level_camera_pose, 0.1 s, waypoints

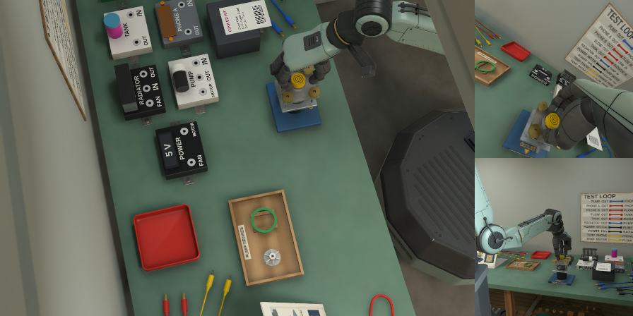R 154 1443 729, 0 100 0, -100 0 -7, 38, tips 19 28 148, 31 84 150, 8 85 149, -13 48 80. Base. Camera 1591, 1 94 35, 100 -1 0
R538861432500600500400500493038t500500500i500500500m500500500r500500500 B500500500

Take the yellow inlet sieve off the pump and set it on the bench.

R538861432500600500400500492038t500501500i500499500m500499500 B499500500
